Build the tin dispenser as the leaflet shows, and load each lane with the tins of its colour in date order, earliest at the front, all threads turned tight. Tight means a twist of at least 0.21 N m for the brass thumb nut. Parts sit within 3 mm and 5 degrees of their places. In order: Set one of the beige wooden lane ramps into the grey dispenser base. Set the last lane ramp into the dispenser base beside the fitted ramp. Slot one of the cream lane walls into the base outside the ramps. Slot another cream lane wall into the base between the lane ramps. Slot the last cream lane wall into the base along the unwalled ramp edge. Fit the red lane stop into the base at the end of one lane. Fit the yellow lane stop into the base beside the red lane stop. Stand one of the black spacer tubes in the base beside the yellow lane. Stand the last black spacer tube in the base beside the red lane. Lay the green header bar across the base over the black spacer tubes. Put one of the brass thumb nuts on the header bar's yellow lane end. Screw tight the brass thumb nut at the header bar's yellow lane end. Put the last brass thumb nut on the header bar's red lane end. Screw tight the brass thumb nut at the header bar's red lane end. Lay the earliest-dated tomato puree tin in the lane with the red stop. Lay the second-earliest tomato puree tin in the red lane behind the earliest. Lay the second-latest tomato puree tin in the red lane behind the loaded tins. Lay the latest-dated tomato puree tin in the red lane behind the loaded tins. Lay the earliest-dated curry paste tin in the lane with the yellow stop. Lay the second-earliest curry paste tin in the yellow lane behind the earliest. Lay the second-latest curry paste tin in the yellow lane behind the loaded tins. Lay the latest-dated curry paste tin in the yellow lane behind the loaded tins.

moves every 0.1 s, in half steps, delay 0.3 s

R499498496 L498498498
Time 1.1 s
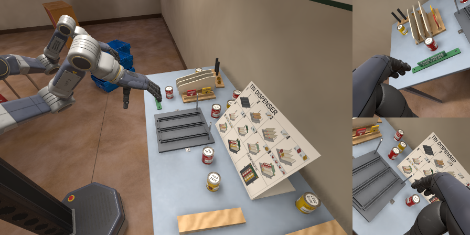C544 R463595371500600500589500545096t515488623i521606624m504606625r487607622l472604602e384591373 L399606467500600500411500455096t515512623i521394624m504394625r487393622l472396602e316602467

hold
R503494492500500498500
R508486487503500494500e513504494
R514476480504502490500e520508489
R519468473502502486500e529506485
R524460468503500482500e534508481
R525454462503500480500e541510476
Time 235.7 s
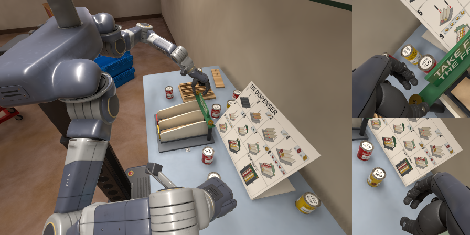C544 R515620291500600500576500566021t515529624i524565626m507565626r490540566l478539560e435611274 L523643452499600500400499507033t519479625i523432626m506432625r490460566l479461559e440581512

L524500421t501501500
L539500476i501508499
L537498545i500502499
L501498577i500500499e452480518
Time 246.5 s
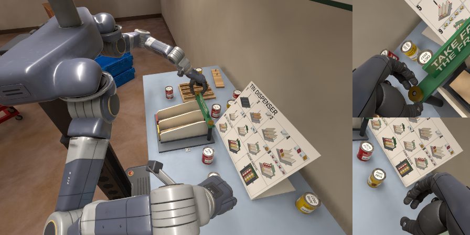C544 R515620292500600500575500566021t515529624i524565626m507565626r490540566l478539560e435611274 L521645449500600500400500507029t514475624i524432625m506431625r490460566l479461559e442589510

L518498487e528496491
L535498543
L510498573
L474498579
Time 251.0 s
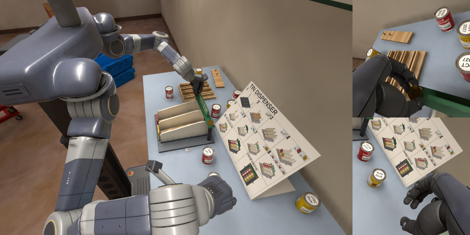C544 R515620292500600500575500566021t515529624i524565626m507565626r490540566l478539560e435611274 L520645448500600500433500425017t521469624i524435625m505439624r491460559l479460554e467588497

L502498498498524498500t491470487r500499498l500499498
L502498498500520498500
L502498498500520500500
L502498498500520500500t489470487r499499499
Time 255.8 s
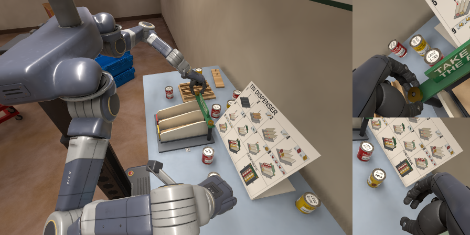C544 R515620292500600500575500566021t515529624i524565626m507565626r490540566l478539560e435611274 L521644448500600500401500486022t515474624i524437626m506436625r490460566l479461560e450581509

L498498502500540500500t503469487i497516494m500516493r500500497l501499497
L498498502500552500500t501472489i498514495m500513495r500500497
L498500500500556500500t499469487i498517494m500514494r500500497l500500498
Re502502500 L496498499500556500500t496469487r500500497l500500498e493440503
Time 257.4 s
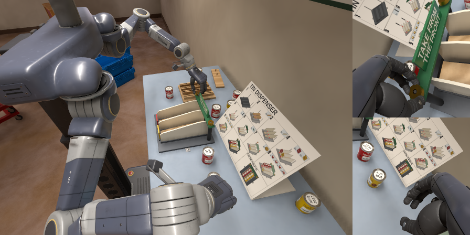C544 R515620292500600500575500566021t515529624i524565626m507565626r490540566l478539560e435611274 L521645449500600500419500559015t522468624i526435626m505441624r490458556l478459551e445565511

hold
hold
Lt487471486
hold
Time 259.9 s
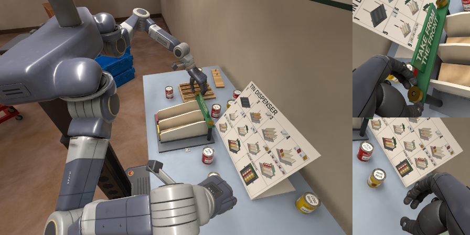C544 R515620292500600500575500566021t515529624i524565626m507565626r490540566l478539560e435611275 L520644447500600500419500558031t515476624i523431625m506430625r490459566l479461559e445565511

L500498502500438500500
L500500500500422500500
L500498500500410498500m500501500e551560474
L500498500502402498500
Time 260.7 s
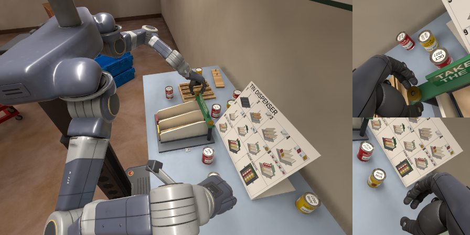C544 R515620292500600500575500566021t515529624i524565626m507565626r490540566l478539560e435611274 L520643447500600499413500450031t515476624i523431625m506430625r490459566l479461559e459587503

L494502499502444502500e551480460
L498502502500462502500e535474475
L498502500500476500500e523476486
L498502500500490500500
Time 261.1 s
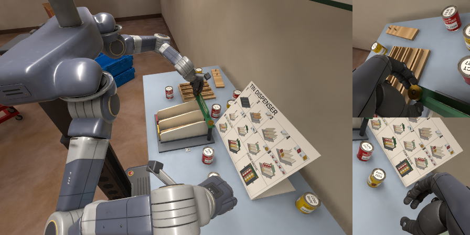C544 R516620292500600500575500566021t515529624i524565626m507565626r490540566l478539560e435612275 L520644447500600500459500409031t515476624i523431625m506430625r490459566l479461559e473590491

hold
hold
hold
L497502504i501501500e502492500
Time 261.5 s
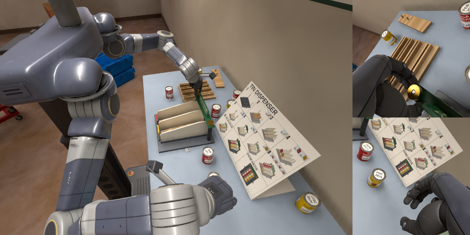C544 R515620292500600500575500566021t515529624i524565626m507565626r490540566l478539560e435611275 L521644447500600500469500405031t515476624i523430625m506430625r490459566l479461559e476587489

L499504508m500502499e502486502
Le499490504
Lm499500500
Li499500500m500499500
hold
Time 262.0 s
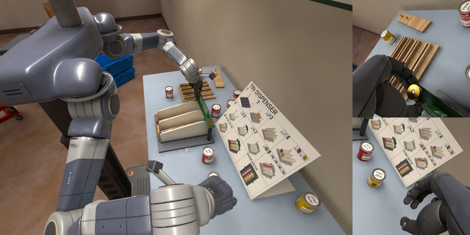C544 R515620292500600500575500566021t515529624i524565626m507565626r490540566l478539560e435611274 L521645448500600500468500405030t515476624i524431625m506431625r490459566l479461559e476585490

Lt500496500i499504500m500503500
hold
Lt500496500i500505500m500504500
Lt500496500i501500500m500504500
Lt500496500i500499500m500504500
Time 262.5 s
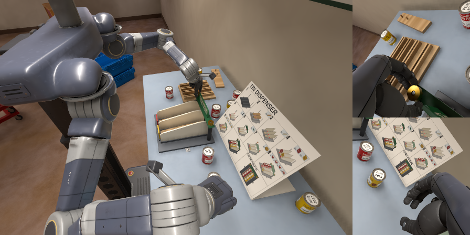C544 R515620292500600500575500566021t515529624i524565626m507565626r490540566l478539560e435611275 L521645448500600500468500405026t515474624i523433625m506433625r490459566l479461559e476585490

Lt500496499i500504499m500502499
Lt501484495i498510497m500507497r500500498l500500498
Lt501482494i499511497m500508496r500500497
L498498502500502500500t502480493i498511497m500510496l501500497
L498498502500522500500t502479493i498512497r500500497e498466510
L500498502500544500500m500511496r500500497l501499498e487448526
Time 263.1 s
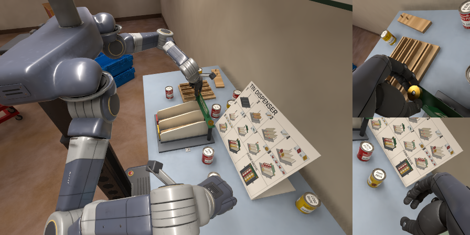C544 R515620292500600500575500566021t515529624i524565626m507565626r490540566l478539560e435611275 L521645448500600500468500405020t515470624i524435625m506435625r490459564l479461558e476585490

L500498502500554500500t501476491i498514496m499512495l500500498
L498498502498554500500t500472489i498515495m499513495r500500497l500500498
L498498500498554500500t499469487i498516495m499514494l500500498
L498498500500554500500t497470487i498516494r500499497l500499498
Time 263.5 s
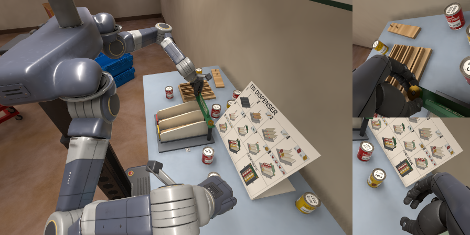C544 R515620292500600500575500566021t515529624i524565626m507565626r490540566l478539560e435612274 L521645448499600500444500417018t519470624i523436625m506436624r490459561l479460555e473578495

L498498500500544500500t494470487i498517494l500499498
L500498500498532498500t492471487m501511495r500499498
L500498498498520498500t489472487r499499498l500499499
L498498500500508500500
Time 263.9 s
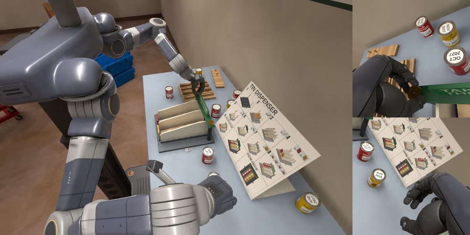C544 R515620292500600500575500566021t515529624i524565626m507565626r490540566l478539560e435612274 L520645448499600500417499444015t525468623i523435626m504439624r490459558l479460553e465574502

Lt488472487l500499499
hold
Lt495479492i498512496m501509496r500499499
L498498502t496493498i499504499m501503499r500499500
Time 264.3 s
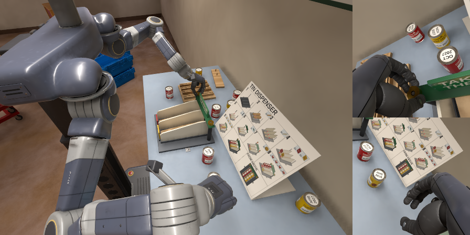C544 R515620292500600500575500566021t515529624i524565626m507565626r490540566l478539560e435612274 L521645448499600500413499451014t524467623i524437625m504438624r490458556l478458551e463574503

Lt500501500i500499500m500499500r500500501l500500501
Lt500502500i500498500m500498500r500501500
Lt499503500i500497500m500497500
Lt499503500i500496500m500496500
Lt494506501i499496500m501495501r500502503l500500501
Lt492505501i499498500m501495501r500501506l501502504
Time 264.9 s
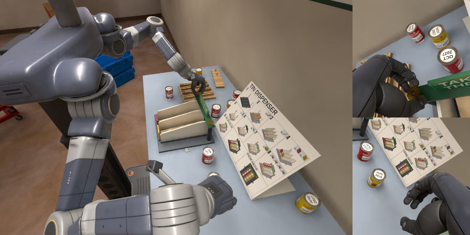C544 R515620292500600500575500566021t515529624i524565626m507565626r490540566l478539560e435612274 L521645448499600500413499451020t525470623i525434626m504436624r490458556l478458552e463574503

Lm502498501r500501506
Lt495501500l501502505
Lr500500502l500501504
Lr500500502l501501503
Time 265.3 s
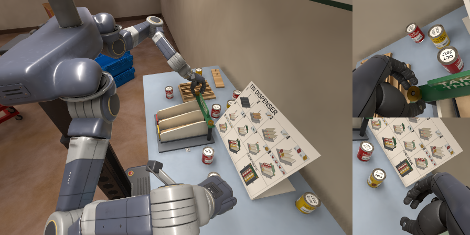C544 R515620292500600500575500566021t515529624i524565626m507565626r490540566l478539560e435612274 L521645448499600500413499451030t518475624i524431626m505431625r490460561l478460555e463574503

Lr500500502l500500502
Lt499496500i500505500m500505500r500500503
Lr500500502l500500501
Lt500496500i500506500m500506500
Lt500496500i500501500m500501500
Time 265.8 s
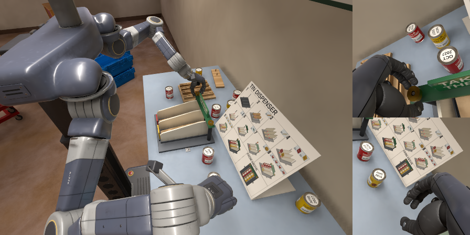C544 R515620292500600500575500566021t515529624i524565626m507565626r490540566l478539560e435612274 L521645448499600500413499451029t515475624i524431626m506431625r490460565l479461559e463574503

Lt501494498i499504498m500504498l501500499
Lt502481494i498510497m499510496r500500497l501500498
Lt503470488i498516494m499516493l501500497
Lt503469487i498517494m499516492r500500497
L498498502500504500500t504469487i498517494m500516493r500500497l501500497
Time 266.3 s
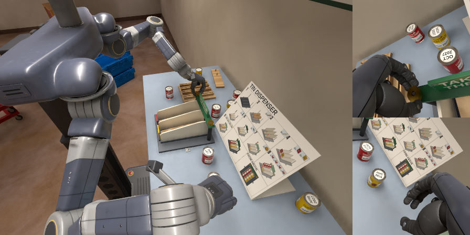C544 R515620292500600500575500566021t515529624i524565626m507565626r490540566l478539560e435612274 L521645448499600500413499451020t515471624i524435625m506435625r490460566l479461559e463574503

L498498502500522500500r500500497
L498498500500544500500l500500498e463478524
L498498500498554500500t502469487r500500497l500500498
L498498498498554500500e460470520
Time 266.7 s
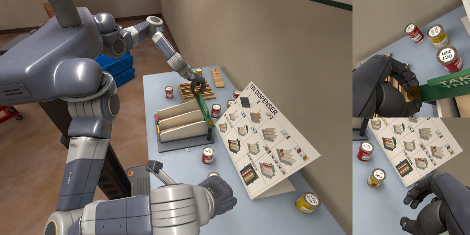C544 R515620292500600500575500566021t515529624i524565626m507565626r490540566l478539560e435612274 L521645448499600500409499458018t516469624i525437625m506437625r490460562l479461556e461573504

L499498496498554500500t497469487m500513494r500499497l500499498
L497498495500554500500e472458511
L496498497500550498500t493470487l500499498
L496498497498540500500
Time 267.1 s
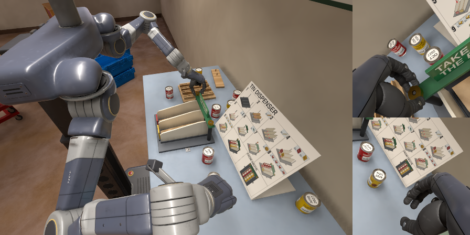C544 R515620292500600500575500566021t515529624i524565626m507565626r490540566l478539560e435612274 L521645448499600500400499497016t522469624i525437625m506438625r490460559l479461553e452566509

L496498497498524500500t489471487i497517494r500499499l500499499e498470498
hold
Lt487471487l500499499
Li497515495r499499499
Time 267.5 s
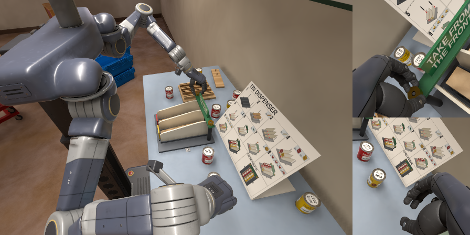C544 R515620292500600500575500566021t515529624i524565626m507565626r490540566l478539560e435611274 L521645448499600500403499525015t525468623i525437625m506439624r490459557l478460552e450559509

hold
Lt486471487r500499499
hold
L496498499t484471486r500499500
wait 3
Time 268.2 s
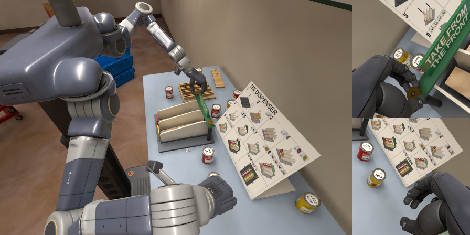C544 R515620292500600500575500566021t515529624i524565626m507565626r490540566l478539560e435611275 L521645448499600500403499525015t523468624i525438625m506438625r490458556l478459551e450559509

Lt494485495i499507498m500508497
Lt501500500i500499500m500501500
Lt500502500i500498500m500499500
Lt499503500i500497500m500497500
Lt498503500i500497500m500496500
Lt496505500i499495500m501495500r500501502l500501501
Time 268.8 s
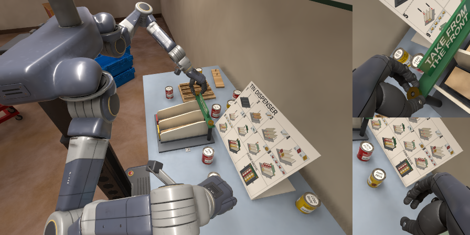C544 R515620292500600500575500566021t515529624i524565626m507565626r490540566l478539560e435611275 L521645448499600500403500526018t524469624i525437625m505436625r490457556l478459551e450558509

Lt493506501i499495500m501495500r500500504l501502505
Lt494504501i499497500m501498500r500501504l500501504
Lt495502500r500503504l500501503
Lr500502505l500501504
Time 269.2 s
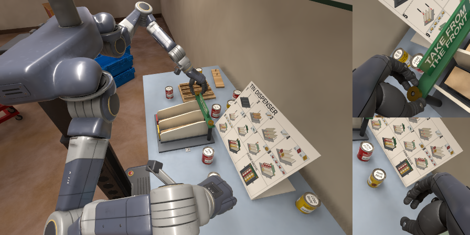C544 R515620292500600500575500566021t515529624i524565626m507565626r490540566l478539560e435611275 L521644448499600500403499526028t520474624i524432625m506431625r490458558l478460552e450558509

Lr500501505l501501504
Lt499500500l501500504
Lr500500502
Le498514502
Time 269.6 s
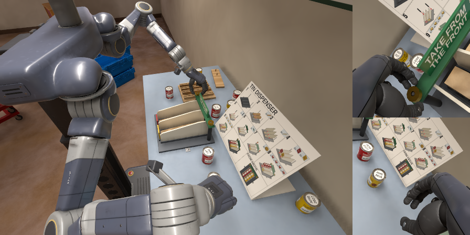C544 R515620292500600500575500566021t515529624i524565626m507565626r490540566l478539560e435611275 L521645448499600500403499526030t516476624i524431625m506430625r490460564l478461558e450558509

Le484546511
Le475574514
Le472582511
Le473584505
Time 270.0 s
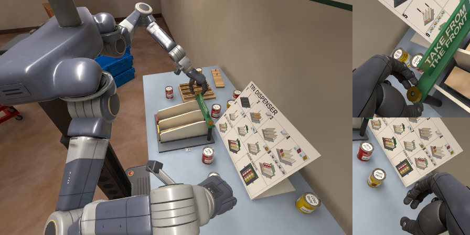C544 R515620292500600500575500566021t515529624i524565626m507565626r490540566l478539560e435612274 L521645448499600500404499526030t515476624i524431625m506430625r490460566l479461559e448563510

Le476584498
Le477584492
Le478584486
Le479584480
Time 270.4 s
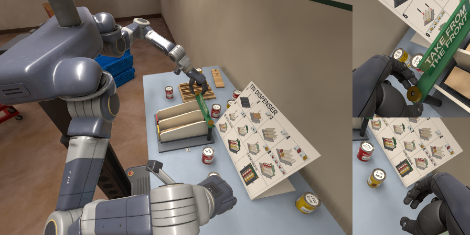C544 R515620292500600500575500566021t515529624i524565626m507565626r490540566l478539560e435612274 L521645448499600500404499526030t515476624i524431625m506430625r490460566l479461559e442581512

Le482582473
Le485580467
Le486578461
Le490576454
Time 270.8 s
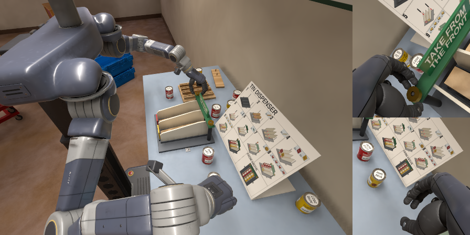C544 R515620292500600500575500566021t515529624i524565626m507565626r490540566l478539560e435611274 L521644448499600500404499526030t515476624i524431625m506430625r490460566l479461559e437600507

Le492572450
Le495566446
Le498560443
Le500556439
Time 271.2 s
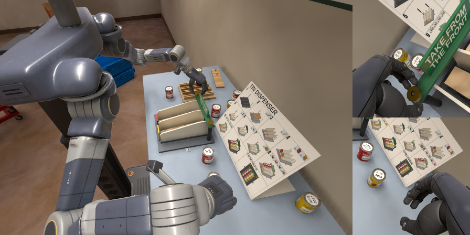C544 R515620292500600500575500566021t515529624i524565626m507565626r490540566l478539560e435612274 L521645448499600500404499526030t515476624i524431625m506430625r490460566l479461560e434617497

R499498508t500493500i500507500m500507500 L498492502t500507500i500493500m500493500e506540452
R500492524502502500500t500485500i500515500m500515500 L498472502t500511500i500489500m500489500e517508485
R500490547506504503500t500477500i500522500m499521500 L490458512
R503496576510504504500t500476500i500524500m499523500 L469460541m500495500
